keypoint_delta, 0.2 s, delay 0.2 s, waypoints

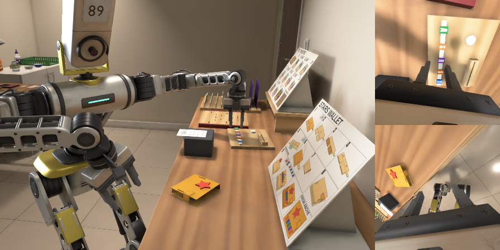R -150 409 668, 27 91 32, -59 42 -69, 70. L 219 434 1281, 3 100 0, 97 -3 -22, 36. Base. Camera 505, 0 32 95, 100 -1 0

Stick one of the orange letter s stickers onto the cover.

R500499500 L516506538496502507493499489 B500500500
